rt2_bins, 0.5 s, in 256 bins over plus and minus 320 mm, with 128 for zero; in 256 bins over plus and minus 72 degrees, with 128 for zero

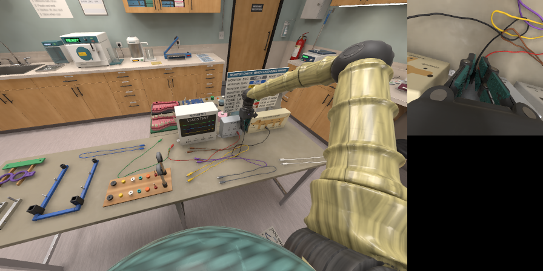R 778 -509 911, -13 1 -99, 2 100 0, 11. Base. Head -16 42. Camera 129 -24 1515, 72 -21 -67, -28 -96 0

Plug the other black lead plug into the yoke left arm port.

0 130 128 128 127 127 128 255 128 128 128 128 128
